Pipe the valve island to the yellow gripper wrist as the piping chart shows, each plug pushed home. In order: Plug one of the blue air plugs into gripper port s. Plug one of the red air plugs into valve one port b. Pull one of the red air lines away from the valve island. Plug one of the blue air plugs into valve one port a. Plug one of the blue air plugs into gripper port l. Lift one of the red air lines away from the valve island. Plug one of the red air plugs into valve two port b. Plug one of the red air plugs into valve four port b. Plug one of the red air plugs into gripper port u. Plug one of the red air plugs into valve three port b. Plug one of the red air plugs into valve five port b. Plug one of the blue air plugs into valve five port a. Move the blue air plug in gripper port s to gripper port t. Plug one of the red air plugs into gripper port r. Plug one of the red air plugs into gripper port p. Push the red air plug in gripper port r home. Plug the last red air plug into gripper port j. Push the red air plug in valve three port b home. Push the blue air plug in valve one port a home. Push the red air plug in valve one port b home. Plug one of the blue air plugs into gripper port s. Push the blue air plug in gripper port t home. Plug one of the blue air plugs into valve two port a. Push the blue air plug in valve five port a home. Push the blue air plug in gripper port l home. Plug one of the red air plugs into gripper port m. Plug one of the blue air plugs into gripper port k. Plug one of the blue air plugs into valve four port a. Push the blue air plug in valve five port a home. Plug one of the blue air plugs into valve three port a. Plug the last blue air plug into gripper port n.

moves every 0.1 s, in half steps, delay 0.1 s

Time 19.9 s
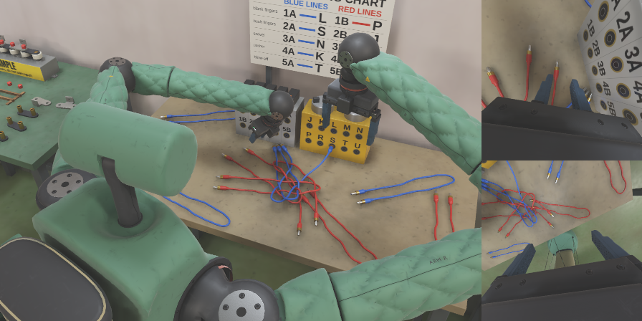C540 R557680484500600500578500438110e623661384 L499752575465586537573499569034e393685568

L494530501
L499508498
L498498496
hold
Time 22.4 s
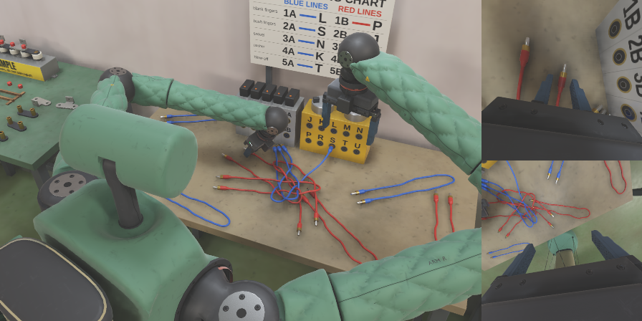C540 R557680485500600500578500438110e623661384 L497768577464586535570500571034e394692568

Le513496500
hold
hold
hold
hold
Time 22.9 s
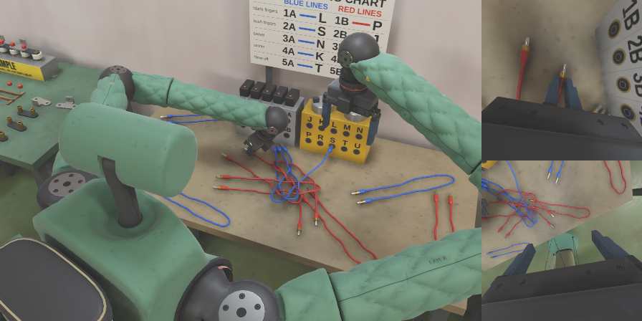C540 R557680485500600500578500438110e623661384 L497768577464586535570500571012e394691568

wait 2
L502472495
L502444495500504500500
L497432499499518498500
L488436503499534498500
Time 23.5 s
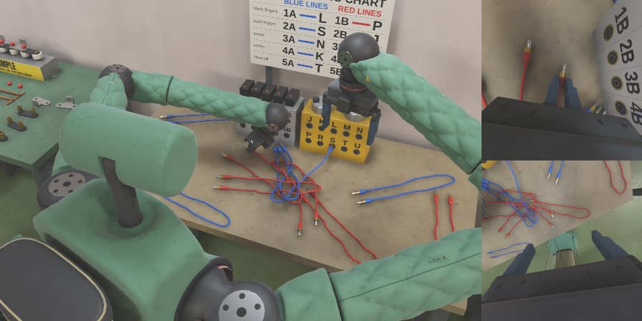C540 R557680485500600500578500438110e623661384 L497759577466587537574500567012e392687568

L477458508500548500500e454472497
L471476514500558500500
L470488516500564500500
L472490515499564498500
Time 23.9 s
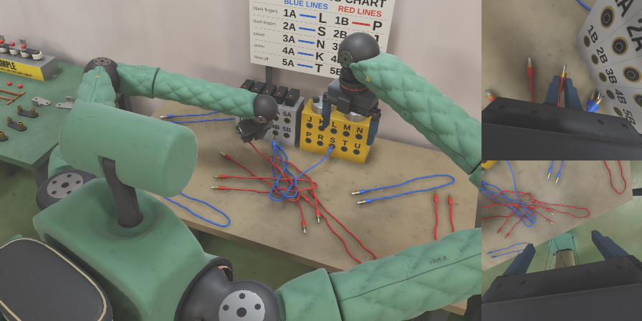C540 R557680484500600500578500438110e623661384 L493754579480587546592500539012e378682567

L471490514498564501500e423496486
L470490512498566501500e416494482
L472490511499564498500e419500478
L473492513499562498500e418502477
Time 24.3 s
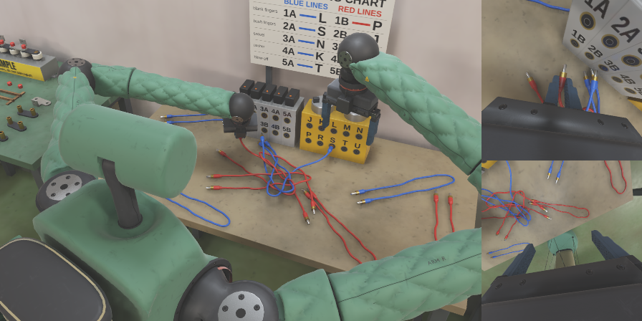C540 R557680485500600500578500438110e623661384 L487752582503587549600500493012e358681562

L484506523498550501500
L498514538500538500500
L512524545500522500500
L515526542
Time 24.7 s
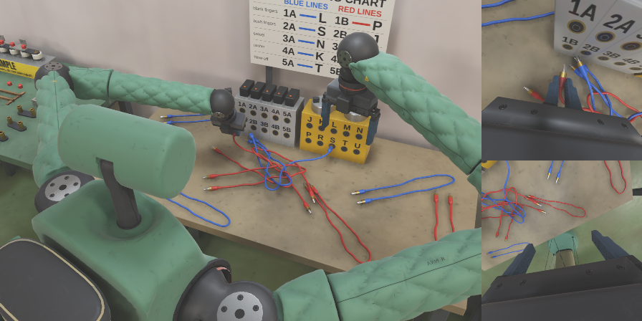C540 R557680485500600500578500438110e623661384 L485754588519587545592500461012e350683560

L513516527
L505502511
L500496500
hold
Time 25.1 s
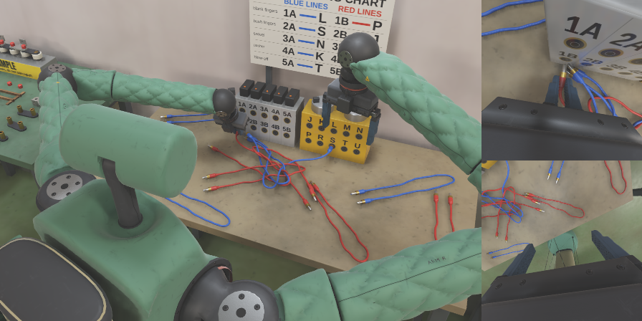C540 R557680485500600500578500438110e623661384 L487758593520587545592500460012e352684560

hold
hold
hold
hold
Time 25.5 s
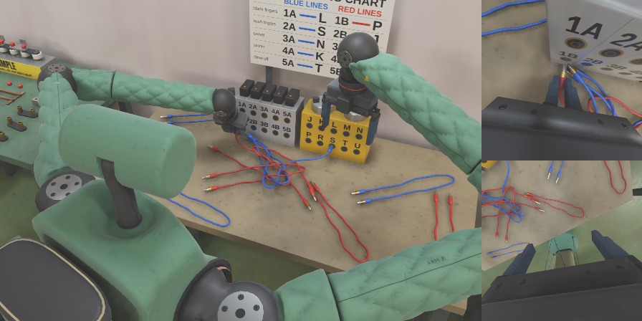C540 R557680485500600500578500438110e623661384 L487758593520587545592500460012e352684560

L500494500498500501500
L502492504496500502500
L503494507
L503496507499500503500
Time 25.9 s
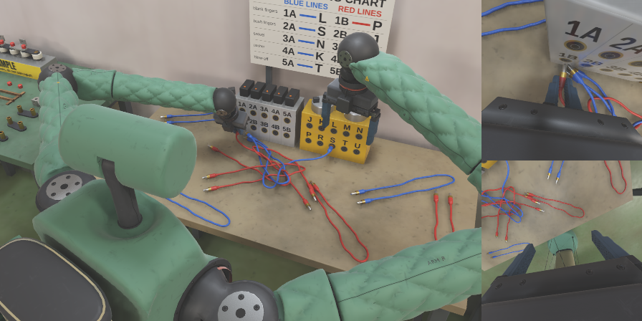C540 R557680485500600500578500438110e623661384 L487757594519588543592499460012e353684561

L503496507
L503496507
L503496507e516496506
L503496507
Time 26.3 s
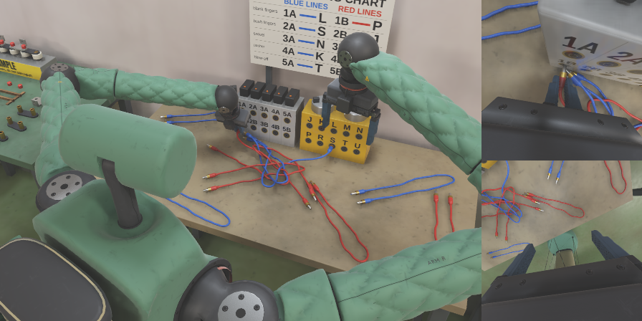C540 R557680485500600500578500438110e623661384 L488757596518588543592500460012e354683561

L504496509
L504496509
L504496509
L504496509
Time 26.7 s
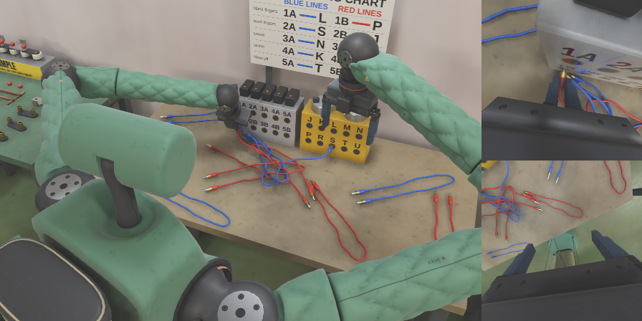C540 R557680485500600500578500438110e623661384 L489757598518589543592500460012e355683561

L505496511
L506496513
L506496513
hold
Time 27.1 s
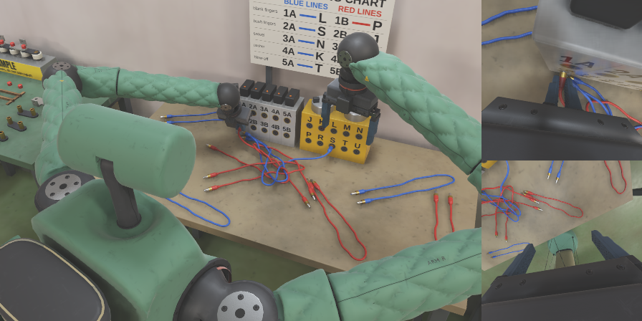C540 R557680485500600500578500438110e623661384 L489757599518589542592500460012e356683562

hold
hold
L500496500
L500496496
hold
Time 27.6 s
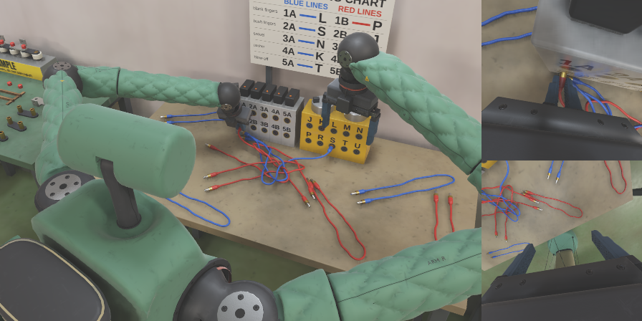C540 R557680485500600500578500438110e623661384 L489757599518589542592500460012e356683562

L500496496
hold
hold
L500496496500502500515
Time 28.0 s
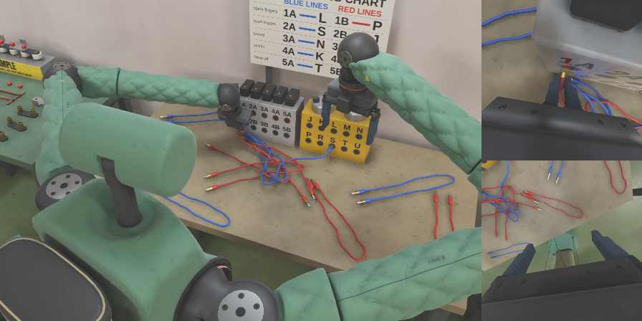C540 R557680485500600500578500438110e623661384 L489757599518588543592500461012e356683562

hold
hold
hold
L498494496
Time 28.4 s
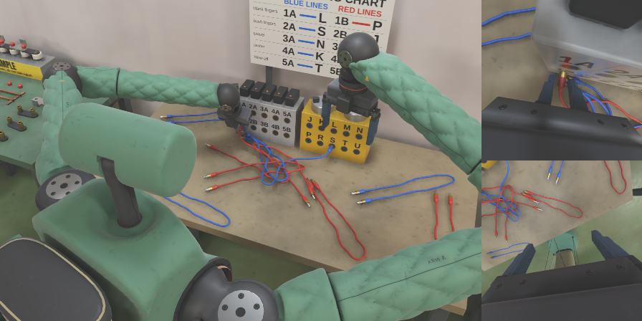C540 R557680485500600500578500438110e623661384 L489757599519588543592500460027e355683562

L494476487
L488456479
L476442482500506500500e479482492
L465440496500514500500e460482486
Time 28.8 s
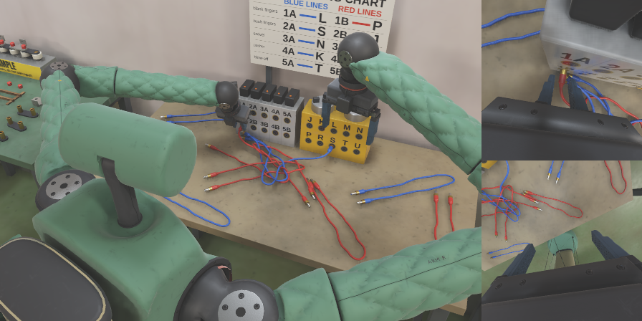C540 R557680485500600500578500438110e623661384 L487752596519588543591500459027e351681560

L443446525500526500500e442490476
L425460548498538501500e427498468
L410462567496546502500
L403462572496550502500
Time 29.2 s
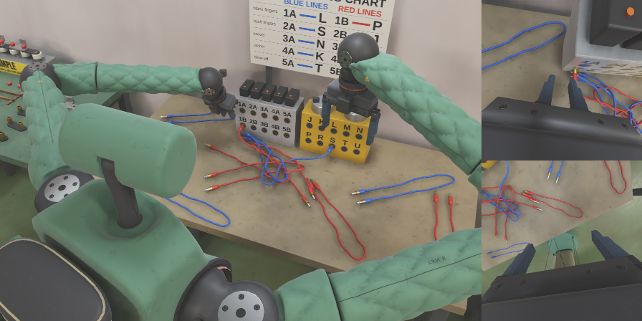C540 R557680485500600500578500438110e623661384 L475742603527589537580500441027e334679552

L403460572499550503500
L403460572499550503500
L405460571499550503500e468500480
L406460568499548503500e481496487
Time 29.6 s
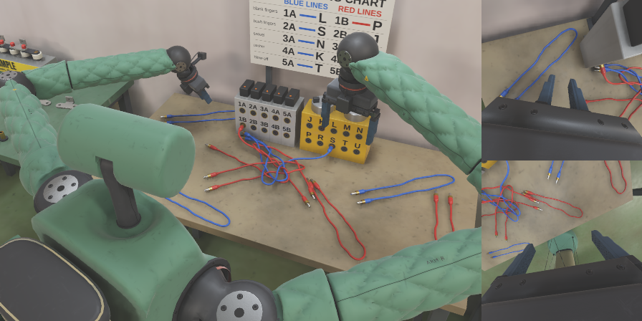C540 R557680485500600500578500438110e623661384 L454735619537590523554500416027e321681544

L413464563501544502500e490498494
L422470555501540502500
L445476539501530502500
L463482524501520502500
